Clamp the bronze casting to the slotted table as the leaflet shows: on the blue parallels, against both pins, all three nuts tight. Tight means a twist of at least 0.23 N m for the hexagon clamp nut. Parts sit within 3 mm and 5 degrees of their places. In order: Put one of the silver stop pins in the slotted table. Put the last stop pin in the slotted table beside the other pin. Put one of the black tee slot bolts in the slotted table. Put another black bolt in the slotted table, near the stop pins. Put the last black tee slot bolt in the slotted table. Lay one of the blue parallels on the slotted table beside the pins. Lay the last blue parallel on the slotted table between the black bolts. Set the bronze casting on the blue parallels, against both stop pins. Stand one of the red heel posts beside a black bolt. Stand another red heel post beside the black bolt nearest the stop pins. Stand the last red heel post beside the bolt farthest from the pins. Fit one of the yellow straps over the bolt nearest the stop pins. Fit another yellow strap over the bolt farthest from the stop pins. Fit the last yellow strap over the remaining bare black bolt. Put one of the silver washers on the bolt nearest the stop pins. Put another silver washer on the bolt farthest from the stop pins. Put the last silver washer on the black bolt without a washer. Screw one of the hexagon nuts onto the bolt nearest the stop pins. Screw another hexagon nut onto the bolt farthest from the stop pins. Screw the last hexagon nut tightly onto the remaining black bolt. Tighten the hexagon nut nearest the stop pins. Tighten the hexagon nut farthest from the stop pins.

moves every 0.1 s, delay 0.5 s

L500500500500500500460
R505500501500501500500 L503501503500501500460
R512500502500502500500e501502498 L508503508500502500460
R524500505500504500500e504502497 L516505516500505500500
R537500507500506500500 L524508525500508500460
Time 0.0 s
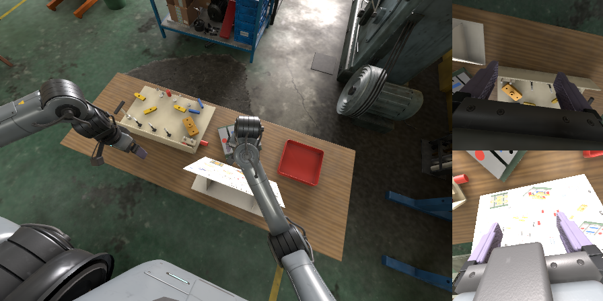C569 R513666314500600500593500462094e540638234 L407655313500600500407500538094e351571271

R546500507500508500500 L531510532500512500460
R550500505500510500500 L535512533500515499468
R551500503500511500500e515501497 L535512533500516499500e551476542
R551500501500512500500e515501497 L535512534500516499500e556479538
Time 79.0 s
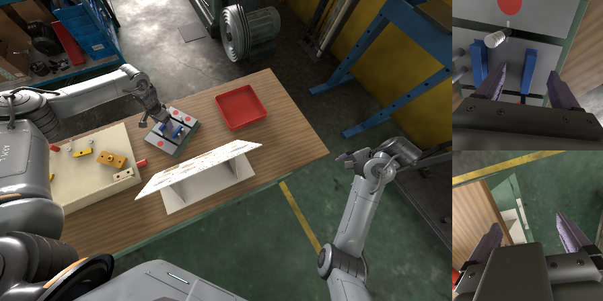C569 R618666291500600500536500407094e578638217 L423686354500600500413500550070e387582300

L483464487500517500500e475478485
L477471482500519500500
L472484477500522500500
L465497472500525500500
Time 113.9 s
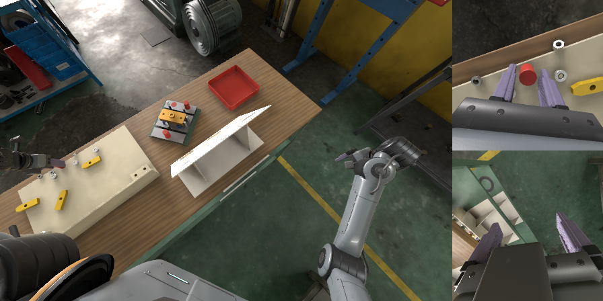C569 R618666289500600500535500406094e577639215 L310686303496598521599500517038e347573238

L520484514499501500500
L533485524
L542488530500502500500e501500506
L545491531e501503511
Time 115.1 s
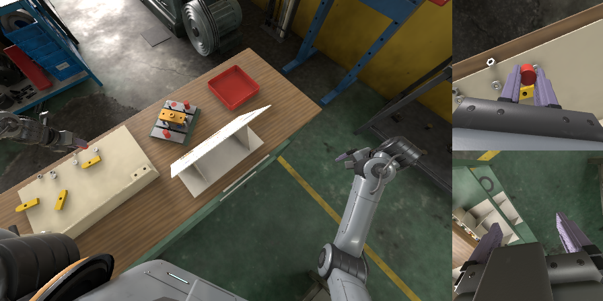C569 R618666289500600500535500406094e577638215 L341675324497598521599501512025e347571243

L544492531500503500500
L544492531500503500500
L545491531501503500500
L545491530500503500500
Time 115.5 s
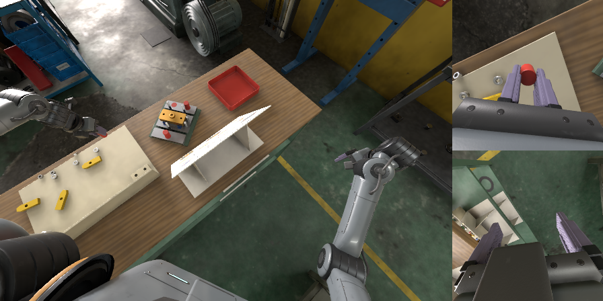C569 R618667289500600500535500406094e577639215 L361673338498598521600500507025e351571256

L544492530500503500500
L545492532500503500500
L545491531500503500500
L545491531
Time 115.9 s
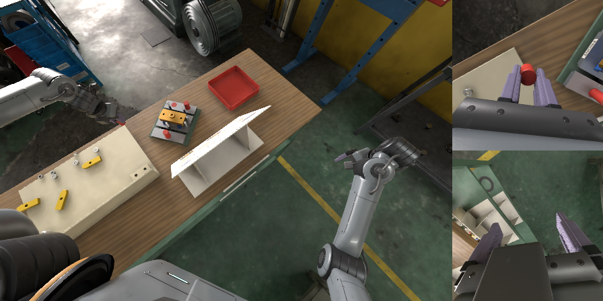C569 R618667289500600500535500406094e577639215 L381669351499598521600500503025e358569272

Re500501500 L545492531501502500500e539496530
L545492530501503500500e541495528
Re501502500 L542494529
L538501526500501500500e542504522
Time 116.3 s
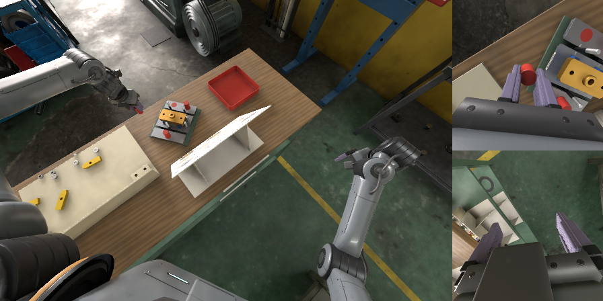C569 R618667289500600500535500406094e577639215 L401666365500598521600500498025e370568288

L525514517500501500500
L513520510
L503526503
L500521500
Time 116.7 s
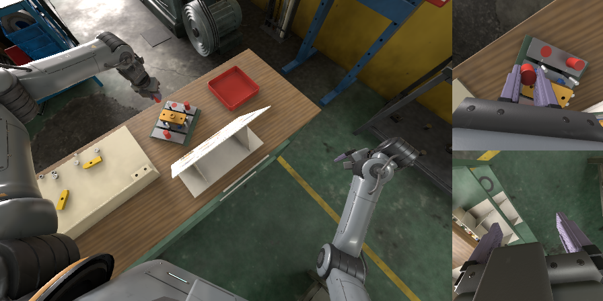C569 R618667289500600500535500406094e577639215 L421663379501598521600500495025e387568301

L499511500
hold
hold
hold
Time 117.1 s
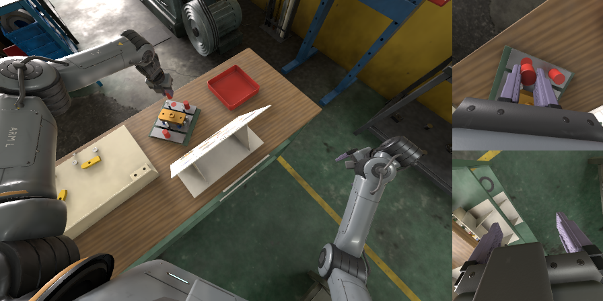C569 R618665289500600500535500406094e578638215 L431668385501598521600500494025e402570308

L500506500
L500513500
L500517500500500501500
L500516501
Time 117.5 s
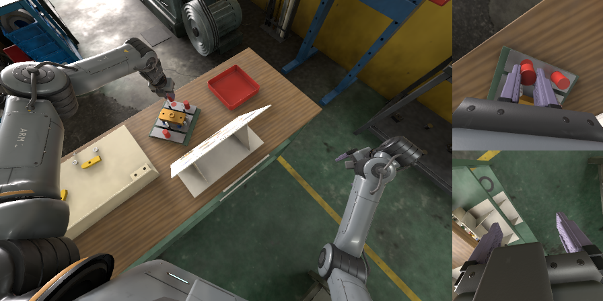C569 R618666289500600500535500406094e578638215 L431673385501598522600500494025e404573308

L500513500
L500508500
L500504500
hold
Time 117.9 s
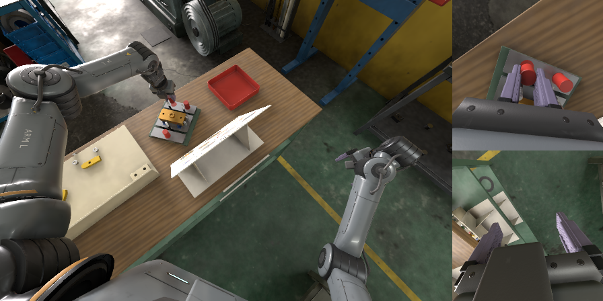C569 R618666289500600500535500406094e578638215 L431677385501598521600500494025e405575308

L500500500
hold
L500501500500500500513
hold
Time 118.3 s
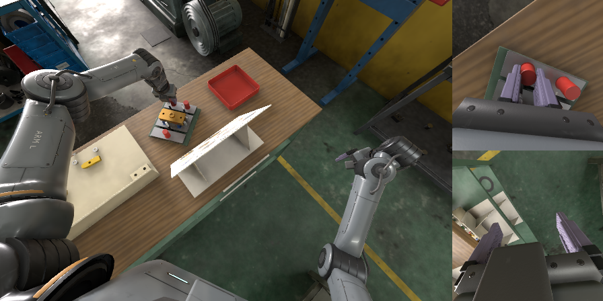C569 R618666289500600500535500406094e578638215 L431682385501598521600501494025e407578309

hold
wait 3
L500498500
L500492500
L499483500
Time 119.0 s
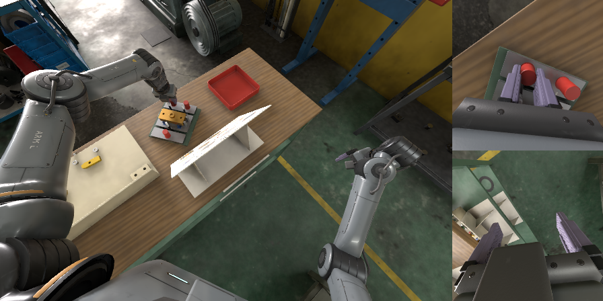C569 R618666289500600500535500406094e578638215 L431682385501598521600501494025e407579309

L494472496500502500500
L488465490499504501500
L482473484498505501500
L479486480498505501500
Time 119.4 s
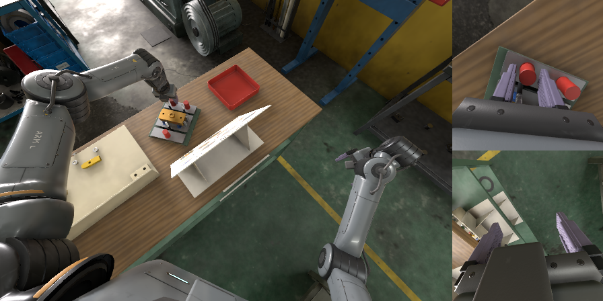C569 R618666289500600500535500406094e578638215 L431681385501598521600501494038e407579309

L471497473498507501500
Re500499500 L464503467498510502500e463493479
L461506465497511502500
L461507465497512502500
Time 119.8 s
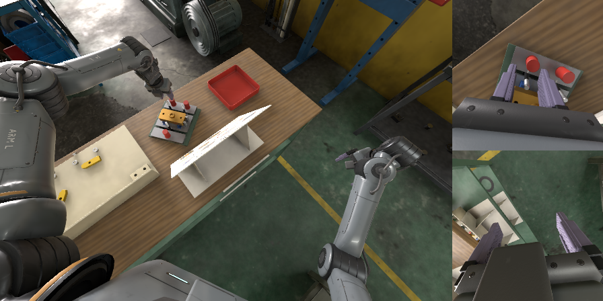C569 R618666289500600500535500406094e578638215 L427669382501598521599502490038e400571307

L461507465497512502500
L461507465496512502500
L462507465496513502500
L461507465497514502500
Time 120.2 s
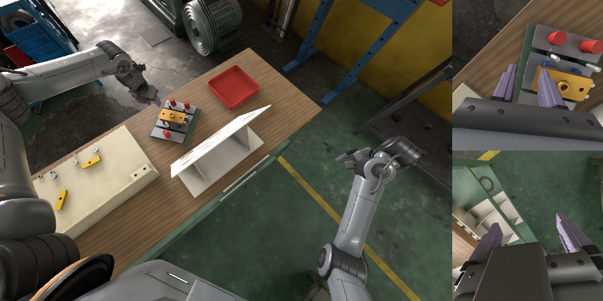C569 R618666289500600500535500406094e578638215 L414668370500598518597504477038e385567299

L461507464497514501500
L461507464496513501500
L461506465497513502500
L461506466497513502500
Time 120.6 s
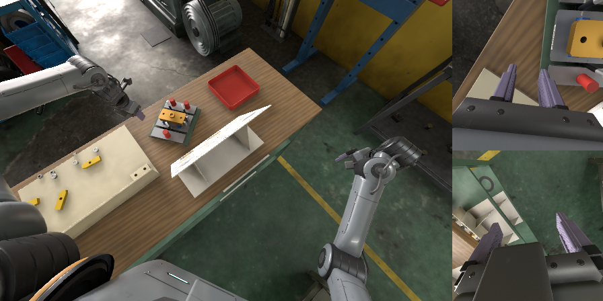C569 R618666289500600500535500406094e577638215 L396671354500599513591505459038e370567287

L461507465497513501500
L461507465497512500500
L461507465497511500500
L461506465497511501500
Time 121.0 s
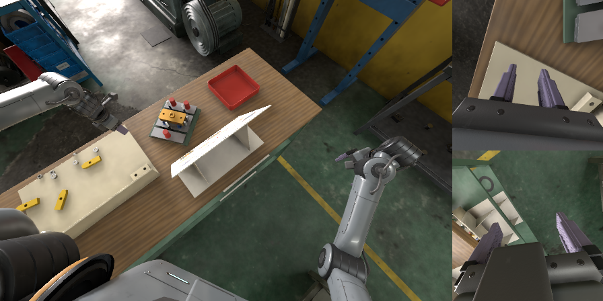C569 R618666289500600500535500406094e577638215 L381674340501600509582505443038e359569273

L463506466498510501500
L465506468498508500500e494502474
L473505476498505500500
L483503486499503500500
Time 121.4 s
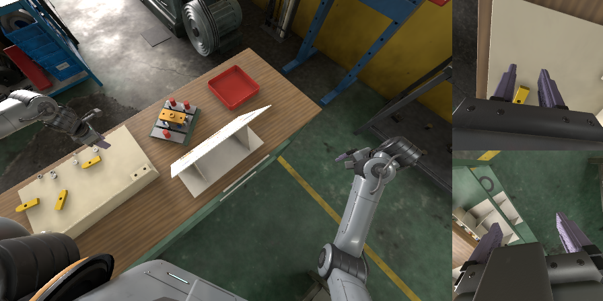C569 R618666289500600500535500406094e577638215 L361677323501600504567503426038e352571259

L492501494
L498500498
hold
hold
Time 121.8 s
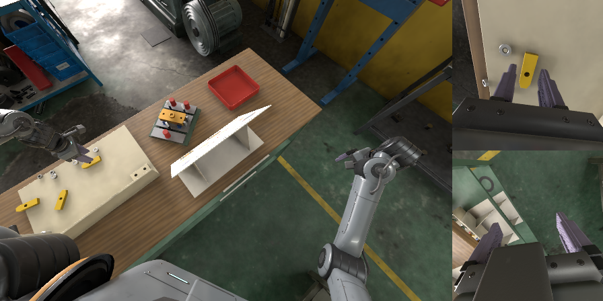C569 R618666289500600500535500406094e577638215 L345680308500600501557500418038e348571246

L501507500
L501515500
L501521500
L500522500
L500517500e503497514
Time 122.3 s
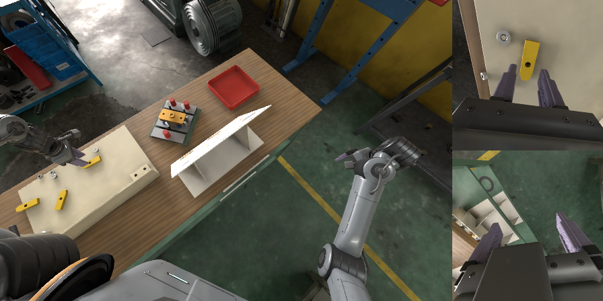C569 R618666289500600500535500406094e577638215 L342680306500600500555500416038e347571244

L500511500
L500506500
hold
hold
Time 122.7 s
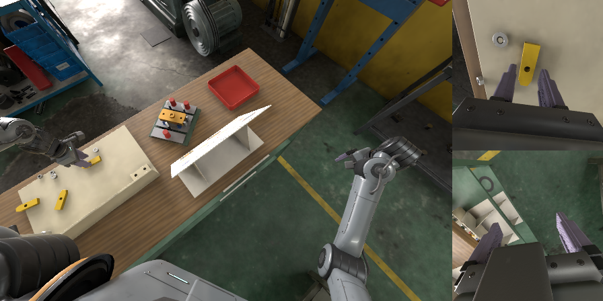C569 R618666289500600500535500406094e577638215 L343685306500600500555500417038e348571247

hold
L500499500500501500462
hold
hold
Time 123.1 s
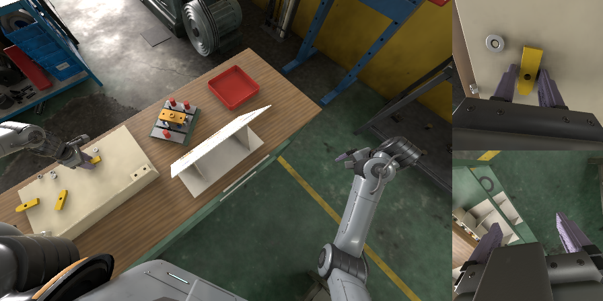C569 R618666289500600500535500406094e577638215 L343691306500600500555500417038e349570252

hold
hold
hold
hold
L502494501500499500500
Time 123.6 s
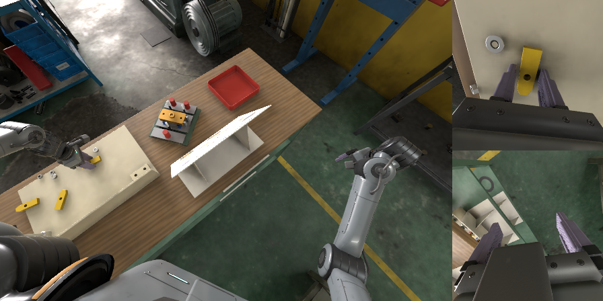C569 R618666289500600500535500406094e577638215 L343691306500600500554500416038e349570252

L507488504
L520487513500497500500
L533488520500495500500
L541488525500494500500
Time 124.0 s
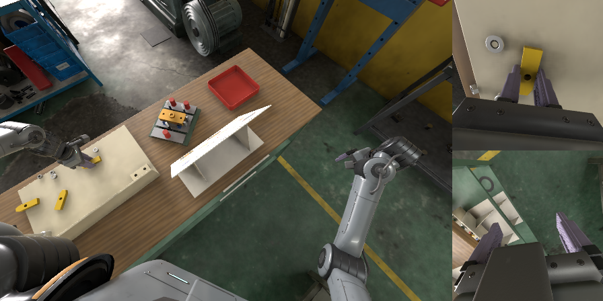C569 R618666289500600500535500406094e577638215 L343691306500600500554500416026e349570252

L543488526500493500500
L543488526500493500500
L544488526500492500500
L544488526500491500500
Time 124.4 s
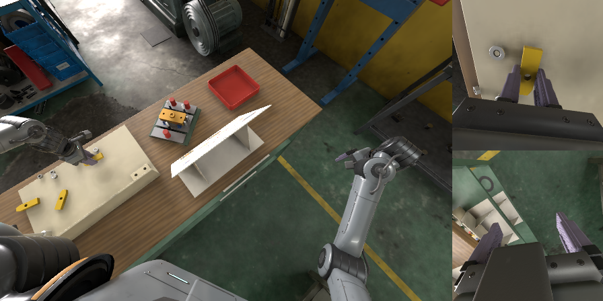C569 R618666289500600500535500406094e578638215 L349687309500600500557500418026e349570251

L544488526500491500500
L544488526500491500500
L544488526500491500500
L543488526500490499500e522496533
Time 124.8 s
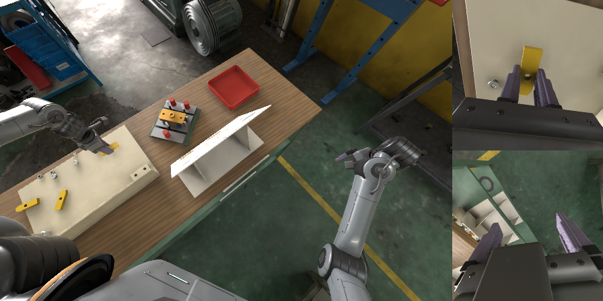C569 R618666289500600500535500406094e578638215 L368682321500600500566500425026e352570260

L543488527500490499500
L544488527500490500500
L544489525500490500500
L544488525500491500500
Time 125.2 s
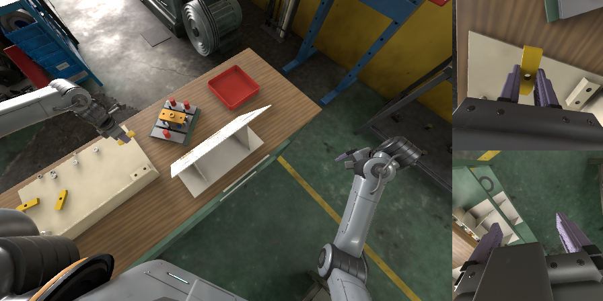C569 R618666289500600500535500406094e578638215 L388677332500600500576500435026e359571273

L543488526500491500500
Re500501500 L544488527501491500500e537496527
L544489526500491500500
L543488526500492500500
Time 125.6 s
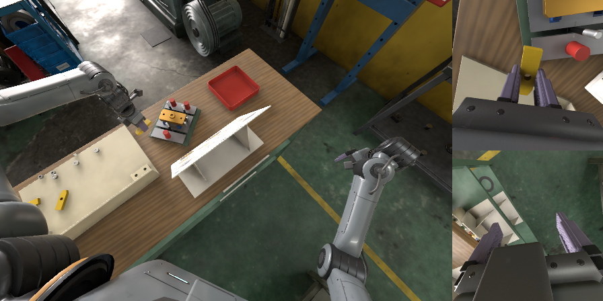C569 R618667289500600500535500406094e577639215 L407672344500600500585500448026e370570287

L543488525500493500500
L542489525501493500500
Re500501500 L540489523501494500500e547492516
L530492517500496500500e538490511
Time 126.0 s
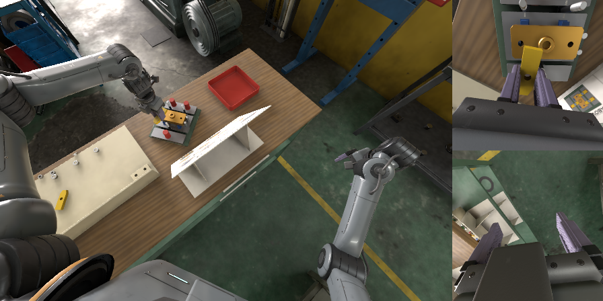C569 R618667289500600500535500406094e577639215 L424668353500600500591500459026e385569299

Re500501500 L519493512e525496506
L508498506500499500500
hold
hold
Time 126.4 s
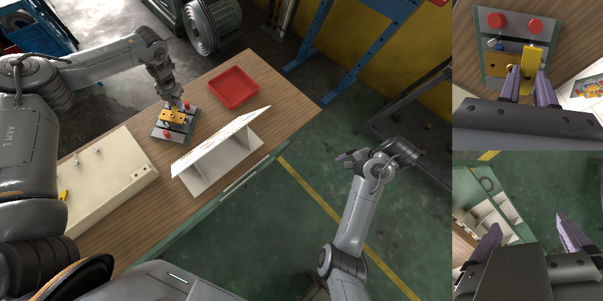C569 R618666289500600500535500406094e577639215 L446662366500600500596500471026e404569309

hold
L495505501
L490511502
L486517503500499500500
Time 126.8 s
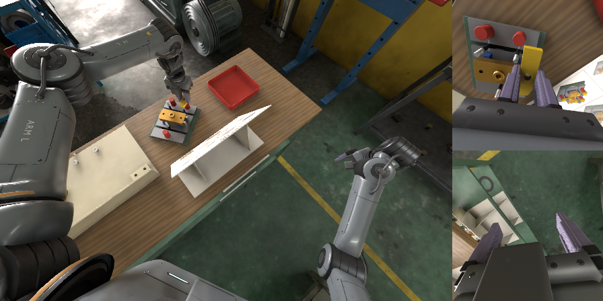C569 R618666289500600500535500406094e577639215 L453660370500600500597500474026e416566312

L486520503
L491517502
L497512501
L500508501
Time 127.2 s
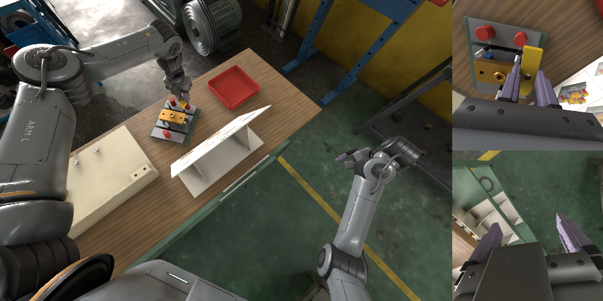C569 R618666289500600500535500406094e577639215 L452662371500600500596500474026e416567312

L500507500
L500510500
L500513500
L500512500
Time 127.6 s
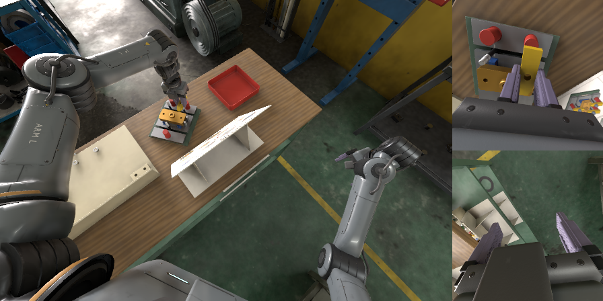C569 R618666289500600500535500406094e577639215 L447669372500600500597500475026e415571311

L500508500
L500504500
hold
hold
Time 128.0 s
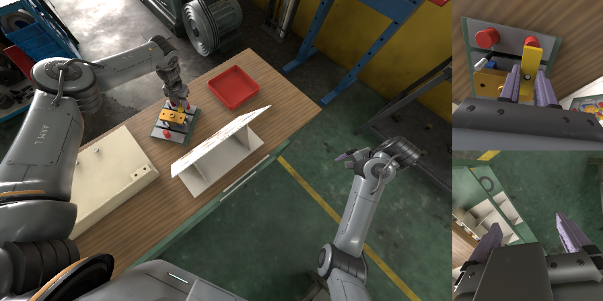C569 R618666289500600500535500406094e577639215 L447674372500600500597500475026e416574311

L500502500500500500512
hold
hold
hold
hold
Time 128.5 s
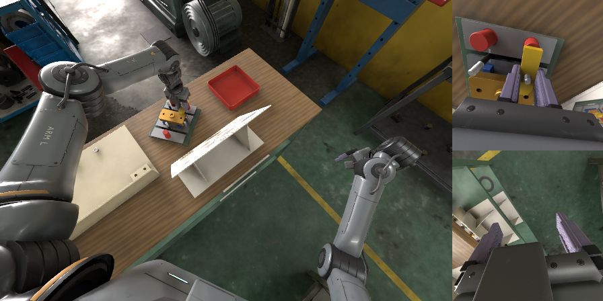C569 R618666289500600500535500406094e577639215 L447677372500600500597500475026e417576311

hold
L499495500
L499487500
L493480495500498500500
L482477487500494500500
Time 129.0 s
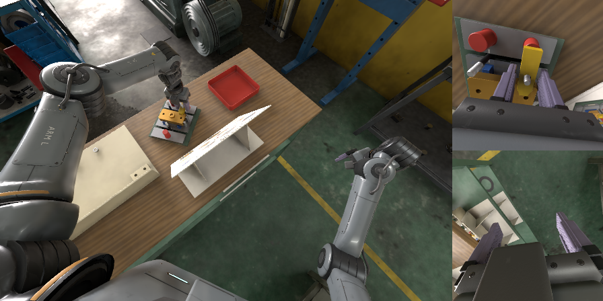C569 R618666289500600500535500406094e577639215 L447677372500600500597500474038e418576311

L468483478500490500500
L460492471500487500500
L457499468499486500500
L456500468499485500500
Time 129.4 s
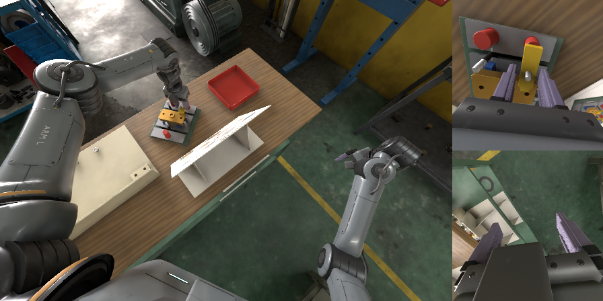C569 R618666289500600500535500406094e577639215 L446674371500600500597500475038e416575311

L455501468500483500500
L455503468500482500500
L456504468499482500500
L456504468499481500500
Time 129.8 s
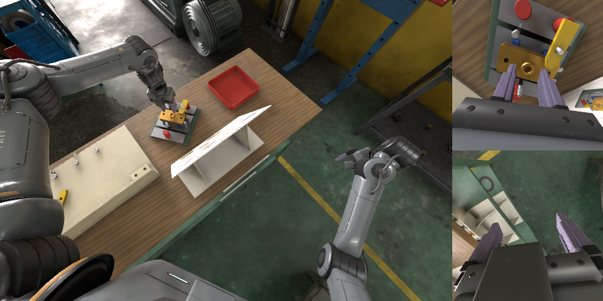C569 R618666289500600500535500406094e577639215 L434668363500600501599500488038e397570306

L456504468500480500500
L455505468500480500500
L456505469500479500500
L456504469500479500500
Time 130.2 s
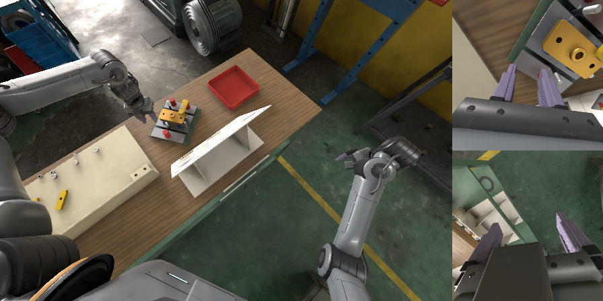C569 R618666289500600500535500406094e577639215 L414668349500600501599500514038e376570293

L456504468499479500500
L455505468499478500500e483499460
L455505468500478500500e485500459
L456504468500478500500e488501460
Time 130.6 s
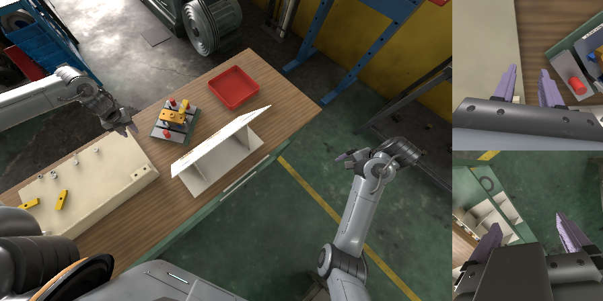C569 R618666289500600500535500406094e577639215 L395670334500600500590500543038e361570277

L457504469500478500500
L456505469500478500500
L455505467500478500500
L455504468500479500500e496501468
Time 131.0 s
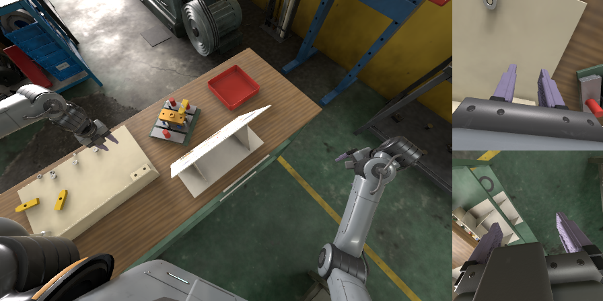C569 R618666289500600500535500406094e577639215 L372672319500600500568500573038e352569259

L456504468500479500500
L456504468500480500500
L455504468500480500500
L456504469500480500500e500502482
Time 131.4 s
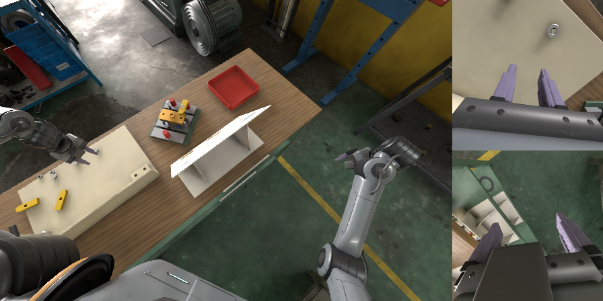C569 R618666289500600500535500406094e577639215 L355674306500600500543500590038e347569242

L456504468500482501500e500503484
L456504469500483501500e501503488
L455504468500483500500e500505493
L456504468500483500500e499505498
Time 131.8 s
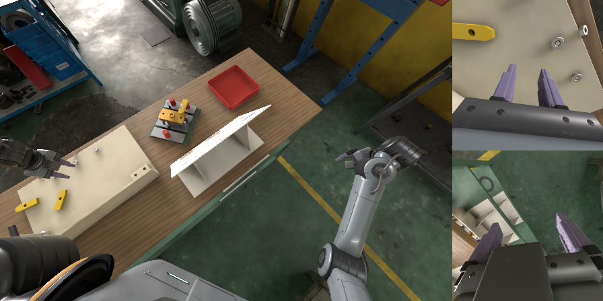C569 R622668291500600500535500407094e582641217 L340678294500600500512500599038e350571231

L456504468500485500500e500507502
L457504470500487500500
L464503474500489501500
L475502483500493501500
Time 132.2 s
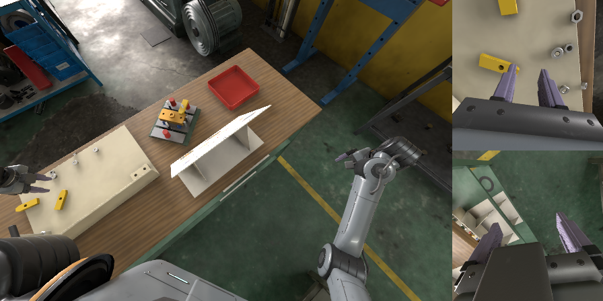C569 R618666289500600500535500406094e577639215 L313678276500600500480500598038e346569223

L486502490500496501500
L494501496
hold
hold
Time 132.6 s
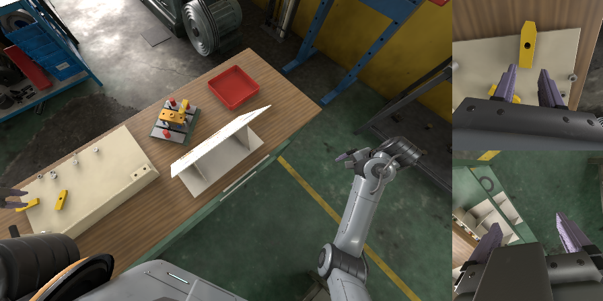C569 R618666289500600500535500406094e577639215 L294679262501600500459500591038e346573224

hold
L500507500
L500515501
L501521501
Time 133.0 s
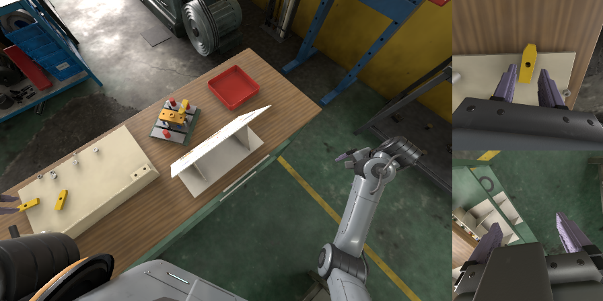C569 R618666289500600500535500406094e577639215 L289680258500600500454500589038e346574226

L500522500
L499517500e503519508
L499511501e503520505
L501506500e502512502
Le500504501
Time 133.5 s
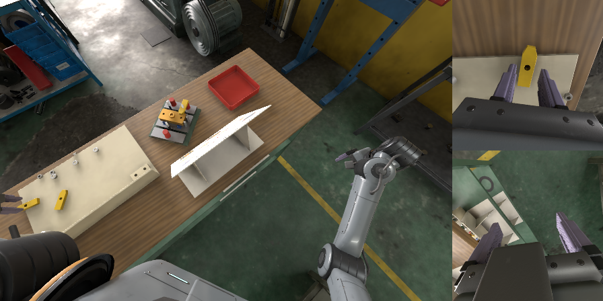C569 R618666289500600500535500406094e577639215 L289685259500600500454500589038e346576228

hold
hold
L500500499500500500462
hold
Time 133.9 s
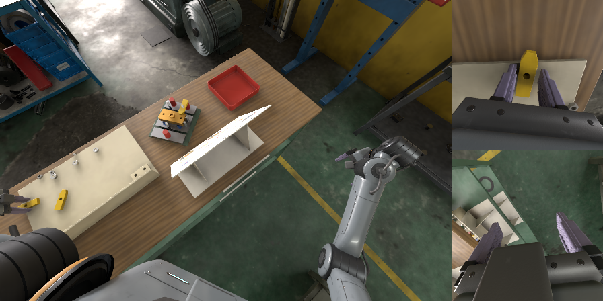C569 R618666289500600500535500406094e577639215 L288691259500600500454500589038e348584231

L500500500
hold
hold
hold
L500499500
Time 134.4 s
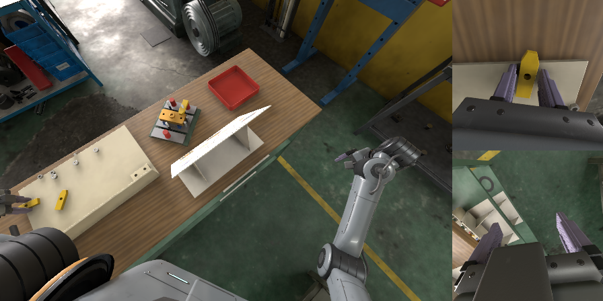C569 R618666289500600500535500406094e577639215 L289692259500600500454500589038e348585231

L503494502
L507488506
L517487516500498499500
L529489527500496499500
